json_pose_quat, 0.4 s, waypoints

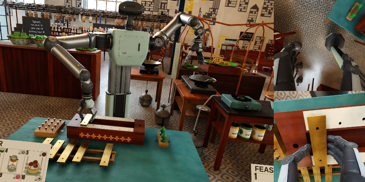R 332 -358 907, 0 1 -100, 42 91 1, 43, tips 0 -31 144, 23 30 147, 0 30 147, -23 30 146. L 314 463 1305, 0 0 -100, 0 -100 0, 126, tips 0 76 145, 23 -74 147, 0 -74 147, -23 -74 147. Base. Camera 1542 -545 1517, -87 39 -31, 38 92 9
{"right": {"position": [0.332, -0.358, 0.907], "rotation": [0.003, -0.213, -0.977, -0.005], "gripper": 0.043, "thumb": [0.000, -0.031, 0.144], "index": [0.023, 0.030, 0.147], "middle": [0.000, 0.030, 0.147], "ring": [-0.023, 0.030, 0.146]}, "left": {"position": [0.314, 0.463, 1.305], "rotation": [0.001, 1.000, 0.000, -0.001], "gripper": 0.126, "thumb": [0.000, 0.076, 0.145], "index": [0.023, -0.074, 0.147], "middle": [0.000, -0.074, 0.147], "ring": [-0.023, -0.074, 0.147]}, "base": [0.000, 0.000, 0.000]}

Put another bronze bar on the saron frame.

{"right": {"position": [0.333, -0.361, 0.919], "gripper": 0.047, "thumb": [0.000, -0.034, 0.144], "index": [0.023, 0.032, 0.147], "middle": [0.000, 0.032, 0.147], "ring": [-0.023, 0.032, 0.146]}, "left": {"position": [0.314, 0.464, 1.305]}}
